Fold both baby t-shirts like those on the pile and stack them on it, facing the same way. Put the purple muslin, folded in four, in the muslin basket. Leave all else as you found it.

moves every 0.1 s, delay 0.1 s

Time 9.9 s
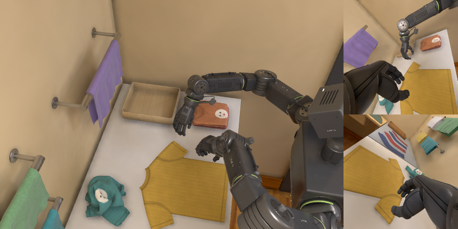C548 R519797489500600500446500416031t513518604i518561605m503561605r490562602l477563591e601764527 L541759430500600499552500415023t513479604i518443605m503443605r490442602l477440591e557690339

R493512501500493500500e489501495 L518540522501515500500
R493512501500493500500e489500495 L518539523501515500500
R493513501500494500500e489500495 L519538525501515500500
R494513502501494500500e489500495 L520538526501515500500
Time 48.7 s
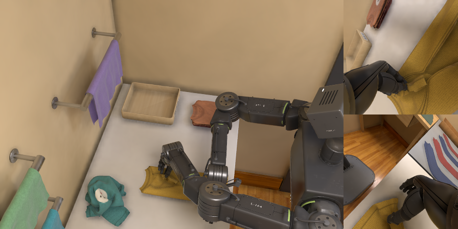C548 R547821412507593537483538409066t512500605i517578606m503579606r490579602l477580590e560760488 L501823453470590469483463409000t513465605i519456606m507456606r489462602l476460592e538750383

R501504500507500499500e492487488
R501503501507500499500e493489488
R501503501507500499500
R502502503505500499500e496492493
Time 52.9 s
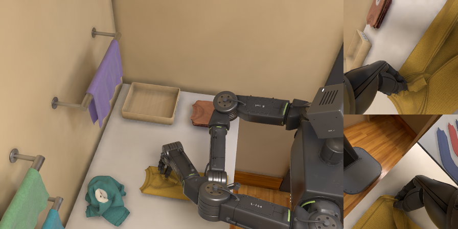C548 R547826417509586550484551415000t513529606i518541605m503540606r490539603l476576592e558756485 L501823453470590469483463409000t513465605i519456606m507456606r489462602l476460592e538750383

Rt502523490i499488495m501492496l500499500
Rt504534482i497482491m501489494l500498501
Rt505535480i498480490m501488493
Rl500498500
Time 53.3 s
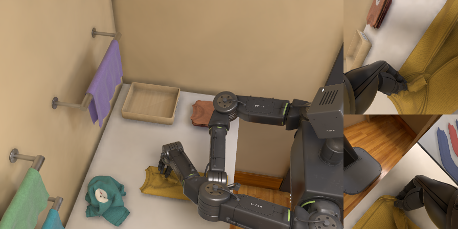C548 R548826417509586550484551415000t513531605i517540605m505540606r490538603l476574592e558756485 L501823453470590469483463409000t513465605i519456606m507456606r489462602l476460592e538750383

Rl501499500
hold
Rl500499500
Rl500499500
hold
R501497500498500500500l500499500
R502495501497500501500
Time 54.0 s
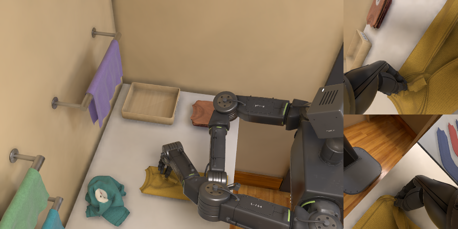C548 R548826417509586550484550415000t513532605i518540605m503540606r490538603l477572592e558756485 L501823453470590469483463409000t513465605i519456606m507456606r489462602l476460592e538750383

R503493503496500501500
R503492504495500501500
R503492505494500501500
R504491505492500502500
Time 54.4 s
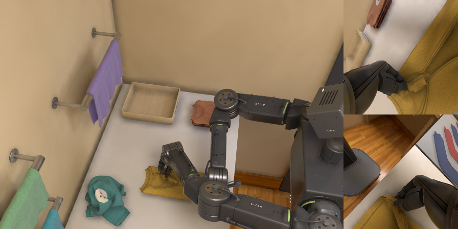C548 R548824418508589545484546412000t513532605i518540605m503540606r490538603l477571592e560755490 L501823453470590469483463409000t513465605i519456606m507456606r489462602l476460592e538750382

R505491507490500502500
R506491509488500502500
R507492510487500502500
R508494511486500503500
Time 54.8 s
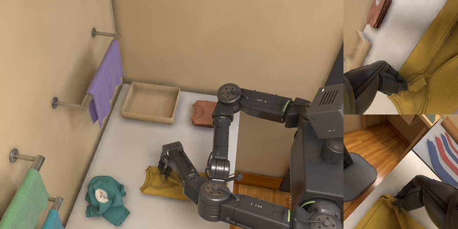C548 R549821420506594533483534407000t513532605i518540605m503540606r490538603l477571592e565756499 L501823453470590469483463409000t513465605i519456606m507456606r489462602l476460592e538750382

R509495512484500503500
R509496513483500503500
R509498514483500503500
R509500514483500503500
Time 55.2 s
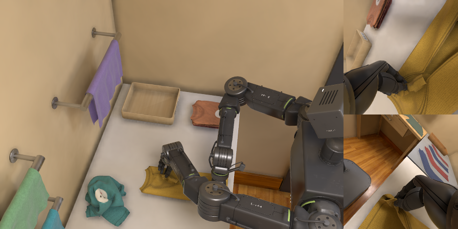C548 R552819424502599514482514403000t513532605i518540605m503540606r490538603l477571592e575758512 L501823453470590469483463409000t513465605i519456606m507456606r489462602l476460592e538750382

R508501513483501503500
R507502512484501503500
R507504511485500503500e528502519
R507506509487500503500e524502515
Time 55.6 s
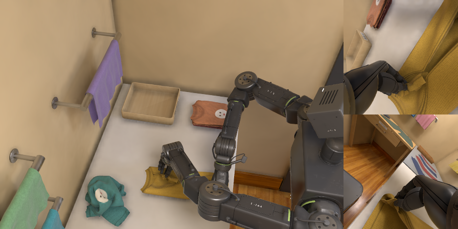C548 R554820428499600494482494402000t513532605i518540605m503540606r490538603l477571592e587761521 L501823453470590469483463409000t513465605i519456606m507456606r489462602l476460592e538750382

R506506507489500502500e520504511
R505507506491500501500e517506508
R504507505493500501500e513505506
R503507504494500501500
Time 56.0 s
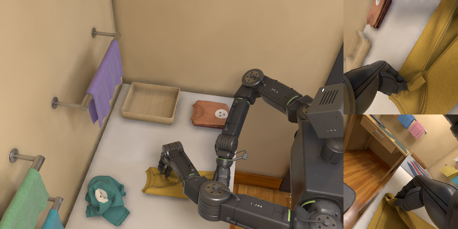C548 R556822431497598481482480404000t513533605i518540605m503540607r490538603l477571592e594762524 L501823453470590469483463409000t513465605i519456606m507456606r489462602l476460592e538751382

R503506502495500501500
R502505501496500501500
R502504500
hold
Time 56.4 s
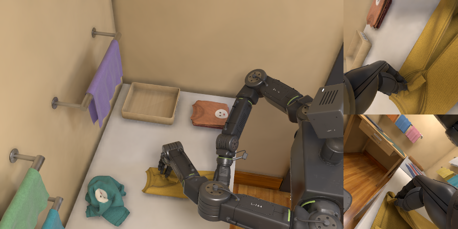C548 R557824432495597475482474405000t513533605i518540605m503540606r490538603l477571592e596763525 L501823453470590469483463409000t513465605i519456606m507456606r489462602l476460592e538751382

R501500499
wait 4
R501499498
hold
hold
hold
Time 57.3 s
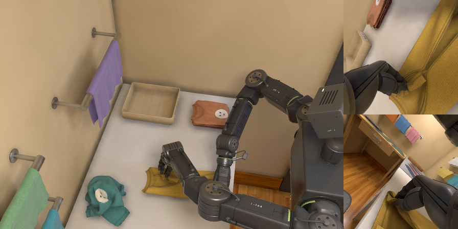C548 R557825432495597474482474405000t513533604i518540605m503540606r490538603l477571592e596763525 L501823453470590469483463409000t513465605i519456606m507456606r489462602l476460592e538751382

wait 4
R501500498501500500500t504532482i497482490m501489493l500499500 L501499499502500499500t504465480i497521490
R501500499503500499500t502521490i499493497m501498497r499507501l500498500 L501498499503500499500t502478489i498511495m497504497r499493501l499495501
R501499499504500499500t500498498i500510500m500512499r498520502l500497500 L501498499504500498500t500502498i499493500m497491500r499483502l498485501e499507493
R501499500504500499500t499483500i500517500m499522500r499520500l499497500 L501498500504499498500t499517499i499484500m497482500r500478501l500477500
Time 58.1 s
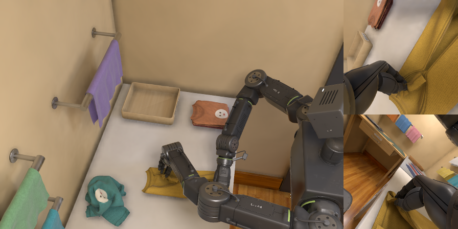C548 R557825432496597477482476404000t513534604i519544606m504544606r489546604l477569592e595763525 L501823453471591471482465408000t513465605i518454606m505454605r488454603l475454593e538751381

R502500500504500499500t500480501i499519500m500517499r500518500 L500499500505499498500t500521500i500482499m498485500r501486500e499511494
R502500501504500499500t500484501i499515500m500512499r500508499l500499500 L501499501505499497500i500486499m499489500r501493499l502490499
R502500502505500499500t500494500i499507500m500504499r501504499l501498500 L501499502507500496500t500507500i500494499r501496499l501496499e500515493
R502500503507500499500t500499500 L501499503508499495500t500501500i500499500
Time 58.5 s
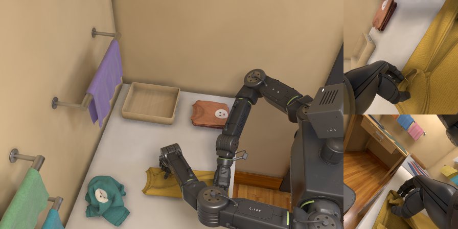C548 R557825433497598482482481403034t513516604i518563605m504562605r489562603l476566592e594762524 L501823454475594477482472406035t513485605i518437605m503438605r489439602l477436592e538755379

R502500505508500499500 L501500504510499495500
R502500507509500499500 L502500506510499495500r500499500
R503500509509500498500 L503500508511500494500
R503500509508501498500 L503500509511499494500
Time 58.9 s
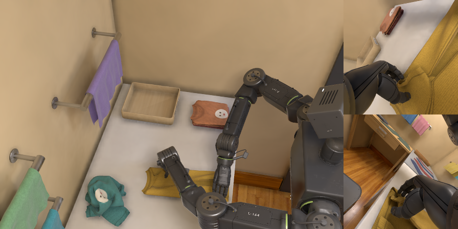C548 R558825436498600492482491402034t513516604i517563605m503563605r490563602l477565592e594761524 L501823457481597488481484403034t513484605i518437605m503437605r490437602l477435592e538759377

R503499509506500499500 L503500510509499495500
R503499509504500499500 L503499510506498497500
R503498510503500500500 L503498512505498497500
R503497510 L503497512505498497500
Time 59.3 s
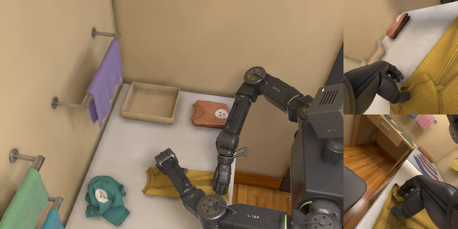C548 R558825440500600497481497402034t513516604i517563605m503563605r490563602l477565592e595759525 L502823461486599496483494402034t513484605i518437605m503437605r490437602l477435592e539762378

R503496510502500500500 L504496510505498497500
R503495511502500499500 L503496506504498498500
R503494511502503499500 L502494501503495498500
R503493511501506500500 L503492497502491498500
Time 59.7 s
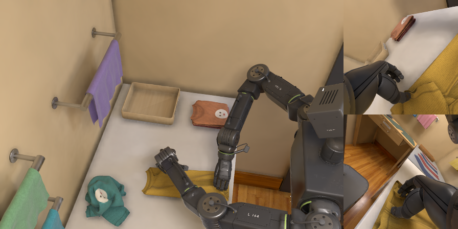C548 R559824444500600499481500402034t513516604i517563605m503563605r490563602l477565592e598757527 L503822464490599501486499401034t513484605i518437605m503437605r490437602l477435592e539763379

R502491512501509500500 L504489492501488498500
R502488512500509500500 L505486488501488497500
R502485513500509500500 L506483483500488497500
R502483513500509500500 L508480479500488497500
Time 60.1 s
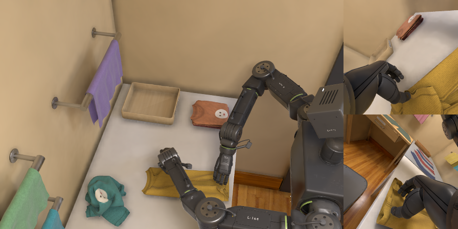C548 R560820449500600500470500405034t513516604i517563605m503563605r490563602l477565592e604755530 L504818461492600501500501400034t513484605i518437605m503437605r490437602l477435592e536759372

R502481514500510500500 L510477474500488497500e490476467
R501479514500510500500 L511475470501488497500e491473464
R501477514500510500500 L512472466501488496500
R501475514501509500500 L512470462500488496500
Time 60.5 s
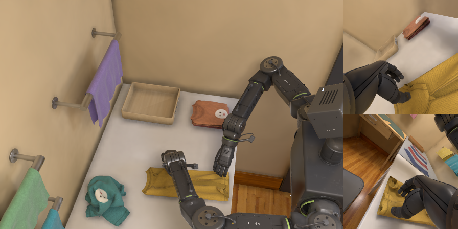C548 R560813454500600499459499409034t513516604i517563605m503563605r490563602l477565592e612751533 L508810452495600501515501401034t513484605i518437605m503437605r490437602l477435592e533750358

R501473515501509500500 L513468457500488496500
R501474514500509500500 L512468457500488497500
R501482510500506500500 L509477468
R501491504 L505488483499496498500
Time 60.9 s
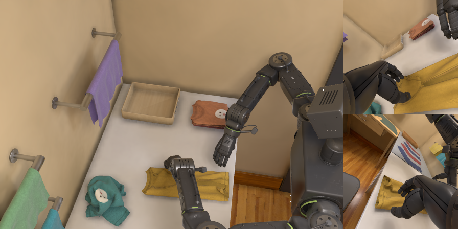C548 R560804459499600500450499414034t513516604i517563605m503563605r490563602l477565592e619748535 L512799438498600501529501404034t513484605i518437605m503437605r490437602l477435592e534742343

R500497501
hold
L501499500500500500500
hold
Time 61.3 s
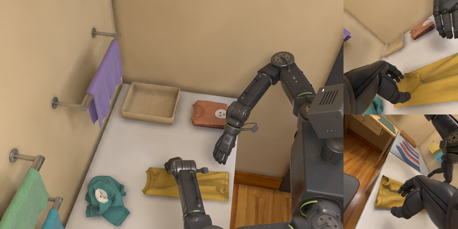C548 R559804460500600500449500414034t513516604i517563605m503563605r490563602l477565592e619748535 L512799437500600500530500405034t513484605i518437605m503437605r490437602l477435592e534741342

hold
R499502499500503500500 L507500496500497500500t500502500i500498500m500498500r500498500l500498500
R497505500500507499500 L514502494501494499500
R496508500499510499500 L521503492501491499500
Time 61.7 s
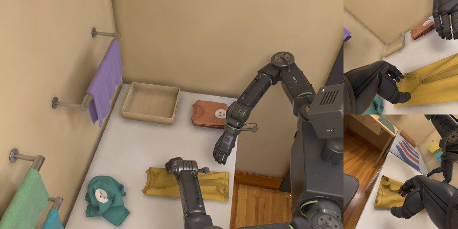C548 R559804460500600500446500416034t513516604i517563605m503563605r490563602l477565592e619748535 L514799436500600500533500406037t513485605i518436605m503436605r490436602l476434592e534741341

R496510499499512499500 L524504491501489499500e502496490
R495510498499513499500e495502499 L527506490500487499500e503499492
R495511498499514499500e493502499 L528508489500486498500e500504492
R496511498499515499500 L529509489501486498500e501509493
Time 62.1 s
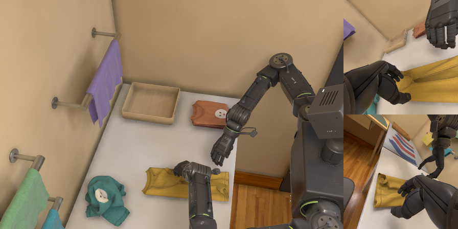C548 R557808459502600498434500425034t513516604i517563605m503563605r490563602l477565592e617749534 L523801433501600501547500412038t513486605i518435605m503435605r490435602l476433592e535741338

R497512497499516499500 L530510489501485498500
R497512496499517499500 L531511489501484498500
R497512496499517500500 L531512489501483498500
R498512496499517500500 L531514490502483499500
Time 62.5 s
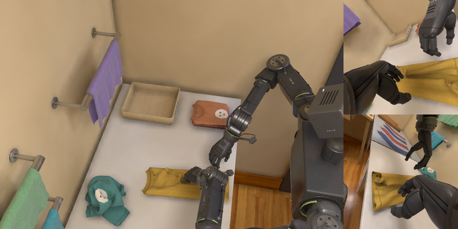C548 R556813459503600496420500440034t513516604i517563605m503563605r490563602l477565592e615751534 L533805430503600503563500422038t513486605i518435605m503435605r490435602l476433592e535746336

R500512495499516500500 L532516492502483499500
R502512494499516500500 L535519496502483500500e499522517
R504511492498515501500 L537522501502483500500e496514528
R505510491498515501500 L537523505502483500500e495506540
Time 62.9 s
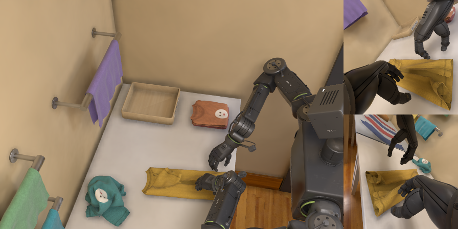C548 R556817457502600494410499456034t513516604i517563605m503563605r490563602l477565592e613755533 L545811428503600506578502437038t513486605i518435605m503435605r490435602l476433592e535753341

R506510492498514501500 L534523507502483500500e496500549
R505509493498513501500 L526520506502484500500e496486550
R504508495498511501500 L517517504502486501500e498475550
R502507497499507501500 L508513501501490501500e500479536
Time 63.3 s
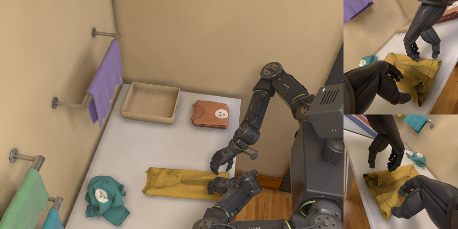C548 R557821454500600491404497472034t513516604i517563605m503563605r490563602l477565592e612760531 L555819431501600509588503453038t513486605i518435605m503435605r490435602l476433592e533750358

R502506498 L503510500e501490520
R501505499500501500500 L501506499
R501504499 L501505499
hold
